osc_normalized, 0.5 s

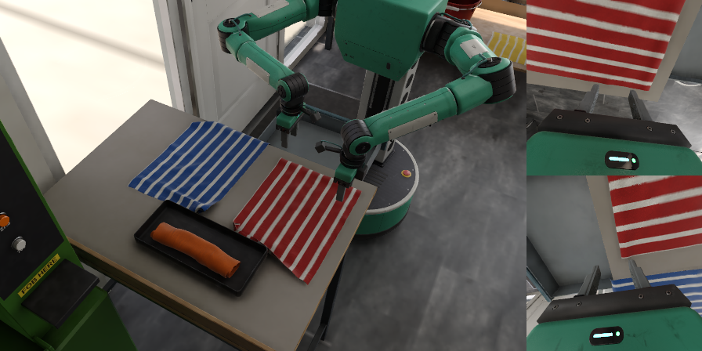R 595 -45 890, 0 -1 -100, 99 10 0, 54. L 696 216 909, 2 -2 -100, -99 -10 -2, 56. Base. Camera 1532 536 1941, -54 -39 -75, -59 81 0

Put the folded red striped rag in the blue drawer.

[0.510, -0.002, -0.019, 0.000, 0.000, 0.000, 0.02, 0.037, 0.035, -0.166, 0.018, 0.021, 0.000, -0.02, 0.000, 0.000, 0.000]
